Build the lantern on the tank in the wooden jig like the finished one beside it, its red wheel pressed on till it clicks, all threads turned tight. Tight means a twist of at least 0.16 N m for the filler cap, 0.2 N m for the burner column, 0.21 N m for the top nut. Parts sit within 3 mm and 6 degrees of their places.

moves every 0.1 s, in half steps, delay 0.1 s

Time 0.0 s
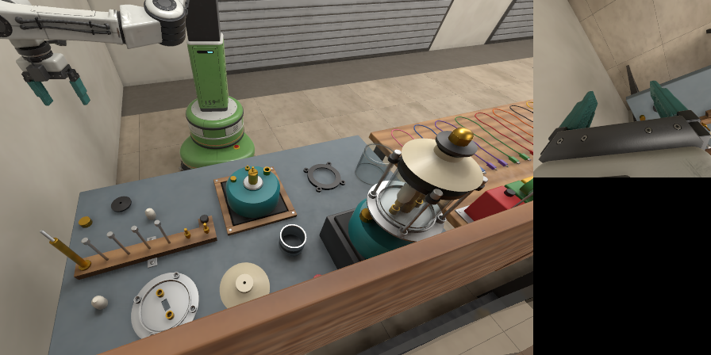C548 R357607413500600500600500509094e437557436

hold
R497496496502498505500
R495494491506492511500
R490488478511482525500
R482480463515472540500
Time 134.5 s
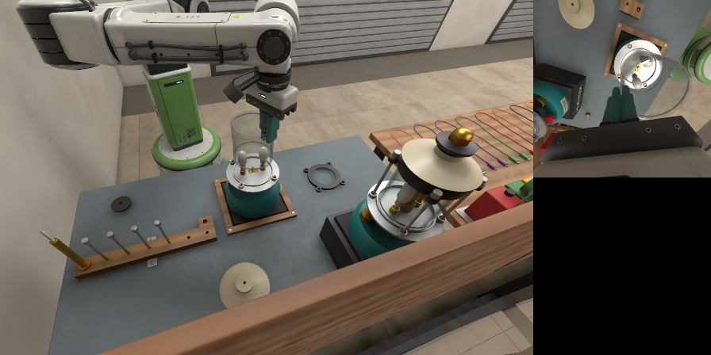C548 R506597361500600500425500566004e423543358

R500516500
hold
hold
hold
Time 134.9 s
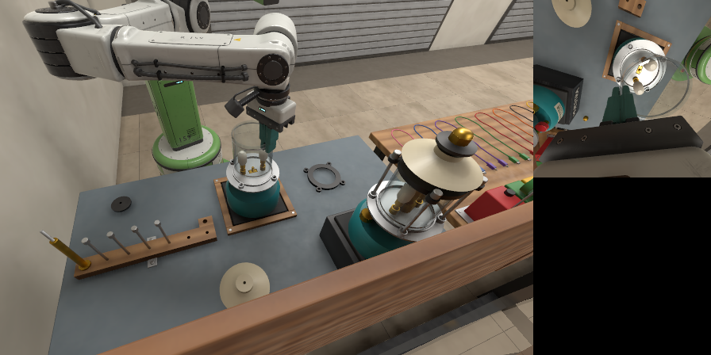C548 R506600361500600500425500566004e423544358

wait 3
R499510502
R499520502499500502500
R499524502
R500520500
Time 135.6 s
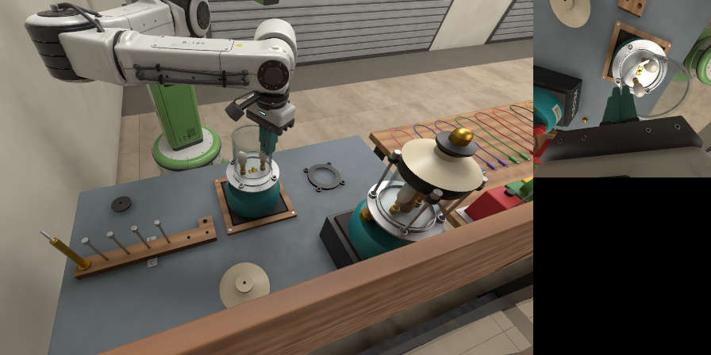C548 R506603361499600500425499566004e423545358

R500518500
R500514500
R499508502
hold
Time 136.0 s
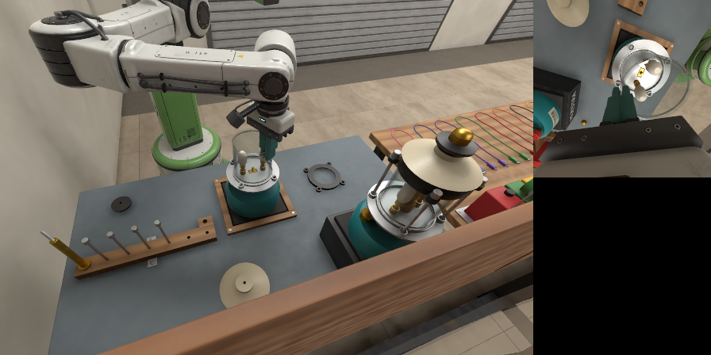C548 R506607361499600500425499566004e424547357

hold
hold
hold
R500502500500500500513
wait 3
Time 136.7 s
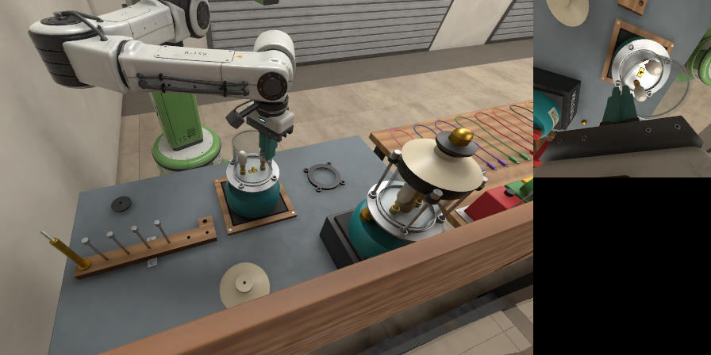C548 R506607361500600500425500566005e423547358

hold
hold
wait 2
Re502488501
Re505458504
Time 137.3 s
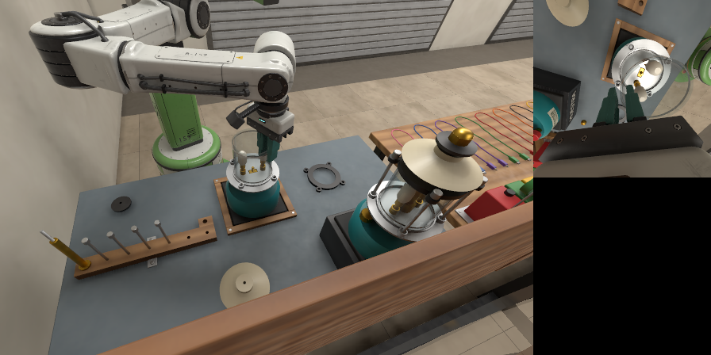C548 R506607361499600500425500566017e424547358

Re505430509
Re510426511
Re511426514
Re517426517
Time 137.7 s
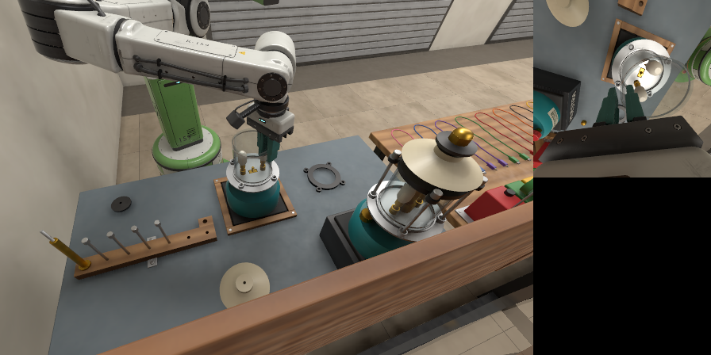C548 R506607361499600500425499566017e425532360

Re518428519
Re519432520
Re523436522
Re520448518
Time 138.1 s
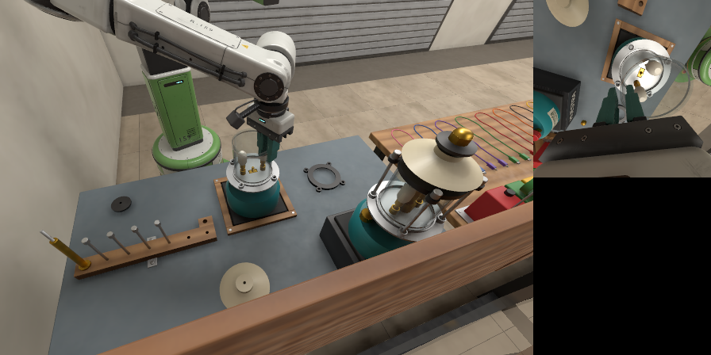C548 R506607361499600500425500566017e430517364

hold
hold
hold
R500486500e492506498
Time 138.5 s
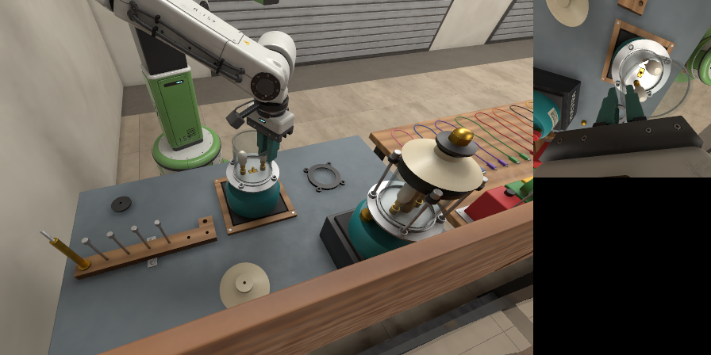C548 R506607361499600500425499566017e431514365

R500470500e483510499
R504448502e479516497
R511436505500502500518e485520495
R530450512500504500500e509532485
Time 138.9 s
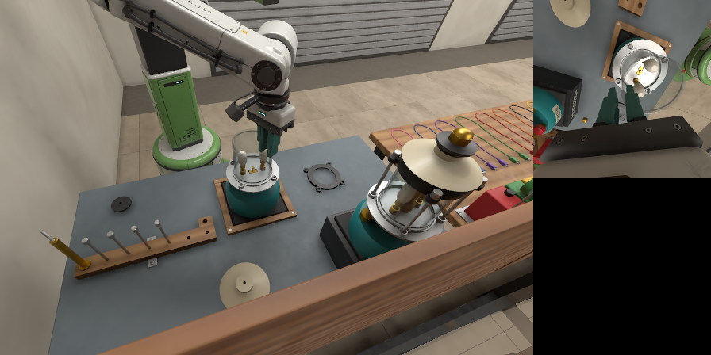C548 R506599361500600500425500566017e427517364

R550480521500504500500e537550473
R572518529500506500500e571558467
R588544534500508500500e595550471
R597556538500508500500
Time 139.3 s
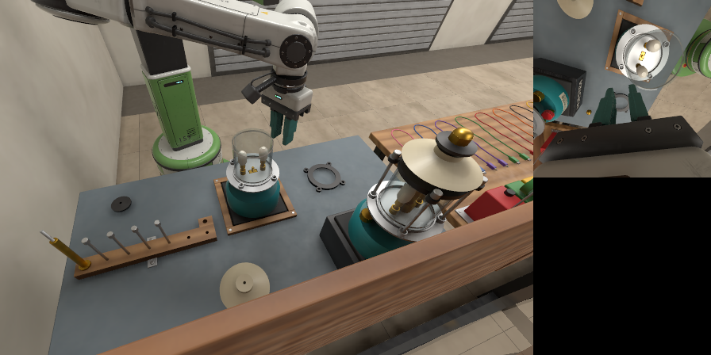C548 R516596365500600500427500568030e434525360

R600560540500508500500
R600560540500508500500
R600562540500510500500
R595566538499508497500
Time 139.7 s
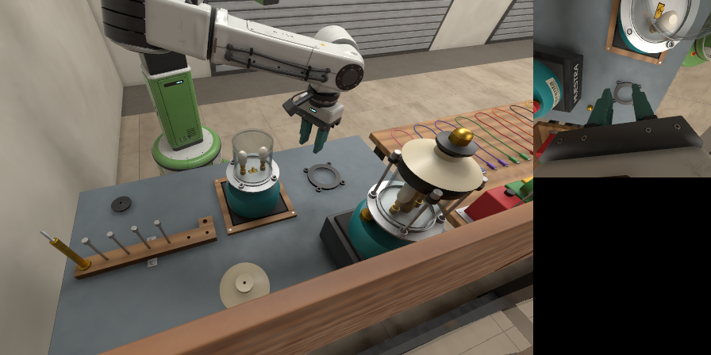C548 R539610374499600500432499573035e464535358

R591574536499508497500
R580586533499506497500
R569596528500506500500
R551604519500504500500
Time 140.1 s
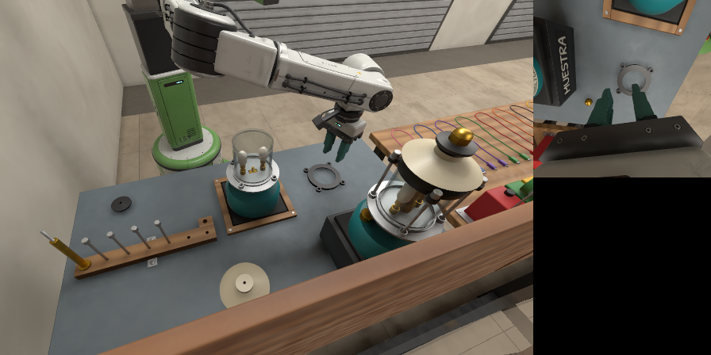C548 R557627382499600500436499577035e483547362

R537604515499504497500
R521590507499502497500
R510572502
R502550501
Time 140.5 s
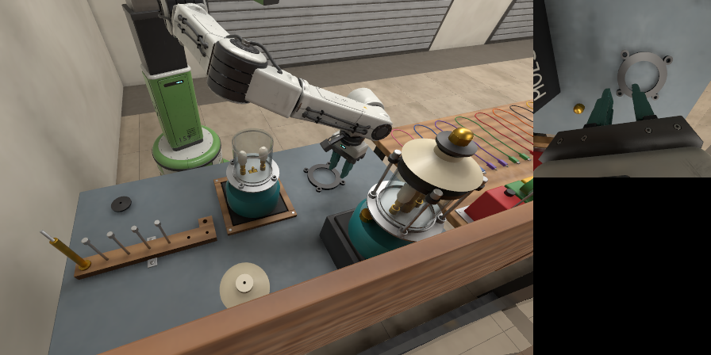C548 R564647384500600500438500578035e490559365

R502530501
R500512500
R500504500
hold
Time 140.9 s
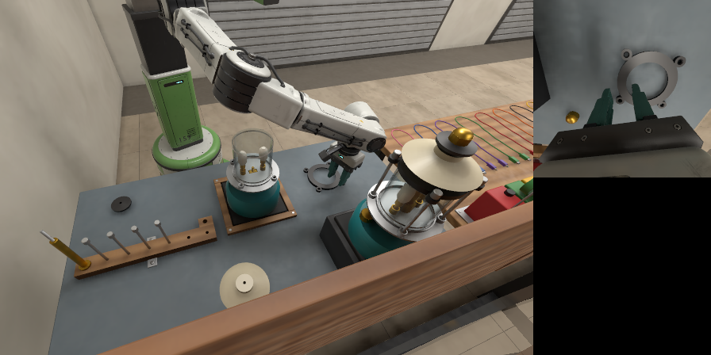C548 R564653384500600500438500578035e491562365

hold
hold
R500516500500500500494
R500532500
R502536501
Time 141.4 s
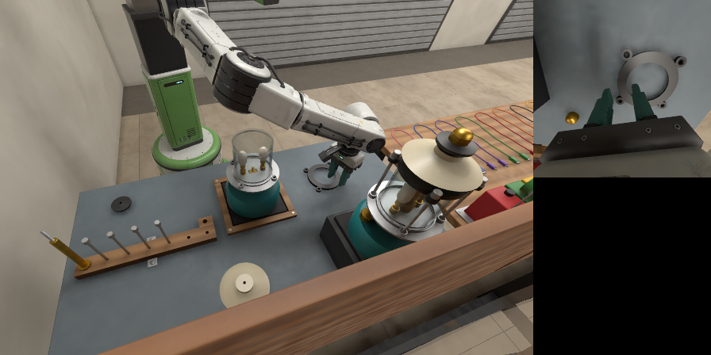C548 R565655384500600500438500578035e491564366

R502528501
R500516500
R500506500
hold
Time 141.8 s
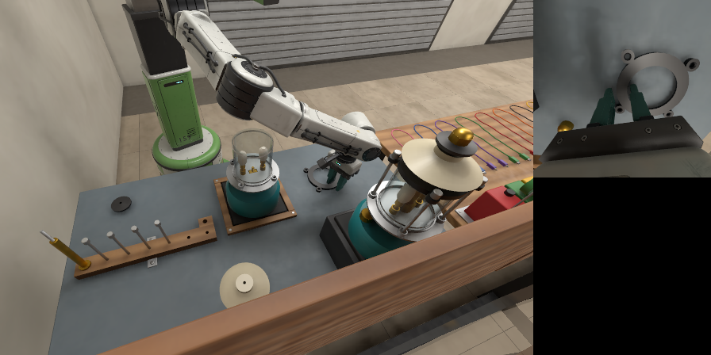C548 R565661384500600500438500578029e492567367

R500500500500500500492
hold
R500498500500500500492
hold
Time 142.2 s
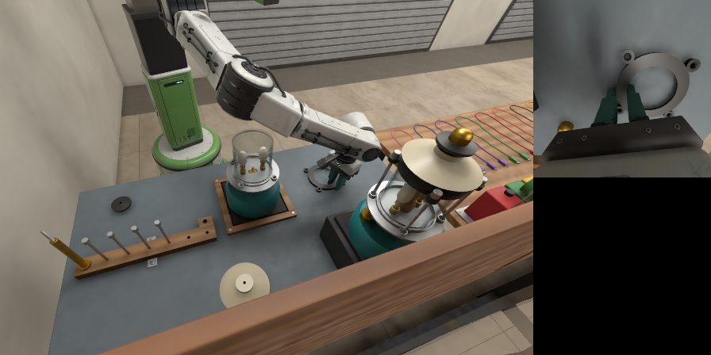C548 R565661384500600500438500578019e492567367

hold
hold
R499498502500500500492
hold
hold
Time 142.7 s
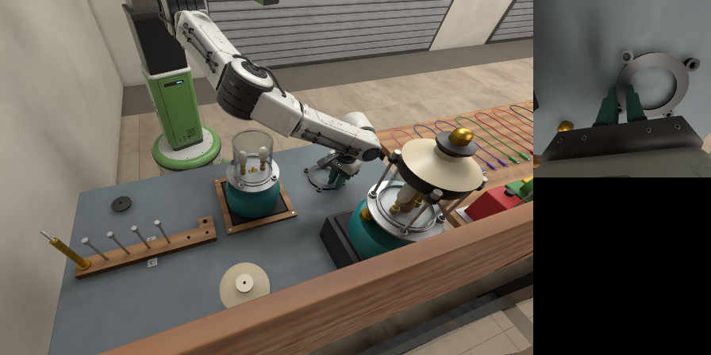C548 R565661384500600500438500578018e492567367

hold
R500484500
R500464500
R500432500
R500404500
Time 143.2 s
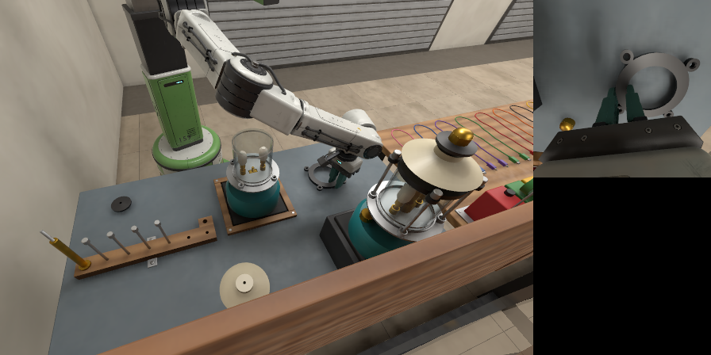C548 R565656384500600500438500578018e491562366

R498382499
R495372497
R484370492
R470374488
